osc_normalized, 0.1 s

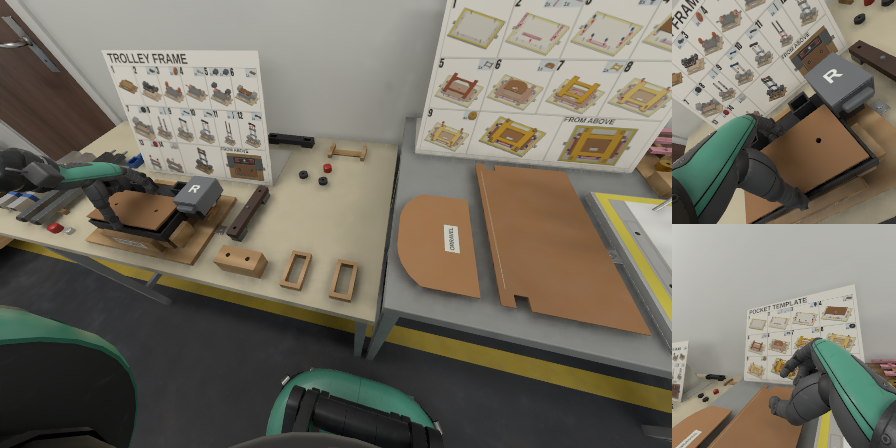R 471 -324 988, 26 84 -48, 90 -2 44, 17, tips 15 24 124, 15 69 126, 7 43 74, -10 40 66, -21 39 60. L 390 553 842, -4 2 -100, -100 0 4, 86, tips 15 3 126, 24 -98 126, 6 -98 126, -10 -43 56, -22 -42 51. Base. Head 14 40. Camera 183 21 1188, 57 19 -80, 24 -97 -6

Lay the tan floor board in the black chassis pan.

[0.000, 0.000, 0.000, 0.000, 0.000, 0.000, 0.65, 0.000, 0.000, 0.000, 0.000, 0.000, 0.000, 0.000, 0.000, 0.000, 0.000, 0.000, 0.000, 0.000, 0.000, 0.000, 0.004, -0.001, -0.012, 0.000, 0.063, 0.000, -0.48, 0.000, 0.000, 0.000, 0.000, 0.000, 0.000, 0.000, 0.000, 0.000, 0.000, 0.000, 0.000, 0.000, 0.000, 0.000, 0.000, 0.000, 0.000, 0.000, 0.000]
